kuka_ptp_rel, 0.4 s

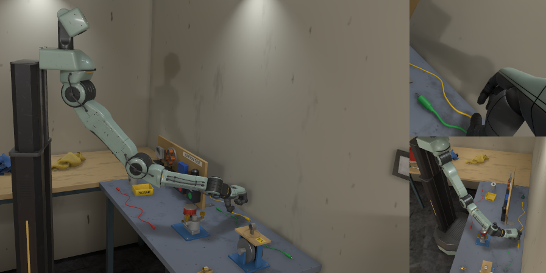R joints 18 37 50 56 -59 -73, 814 -55 51, 31 23 -92, 74 55 39, 10, tips 22 35 129, 24 77 130, 8 52 90, -14 49 80. Torso joints 655. Base. Camera 300 -1745 830, 19 95 -24, 98 -18 7

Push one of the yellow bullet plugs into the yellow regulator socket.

PTP_REL {A1 -4.47, A2 2.20, A3 -0.93, A4 -13.99, A5 -0.52, A6 11.80}
GRIP(4.4)
SET_thumb({thumb_x 0.1, thumb_y 3.7, thumb_z -1.7})
SET_index({index_x 0.7, index_y -4.9, index_z -1.7})
SET_middle({middle_x 0.0, middle_y -0.1, middle_z -2.1})
SET_ring({ring_x 0.6, ring_y 0.1, ring_z -1.5})
